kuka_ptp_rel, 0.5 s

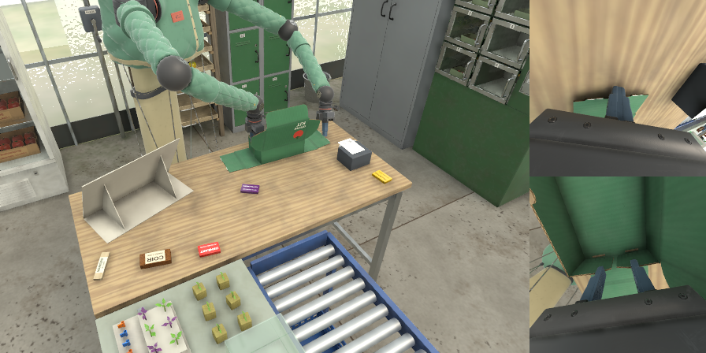R joints 84 34 -126 111 68 -56 28, 611 -116 84, 1 0 -100, 84 -53 1, 45. L joints 52 42 -80 81 -106 46 -91, 838 224 17, 23 -36 -90, 75 -52 40, 0. Torso joints 901. Base. Camera 1424 -1438 1135, -39 67 -63, 87 50 0

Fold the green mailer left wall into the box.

R: GRIP(47.3)
L: PTP_REL {A1 0.31, A2 -1.61, A3 2.75, A4 -4.32, A5 15.74, A6 8.54, A7 -5.72}
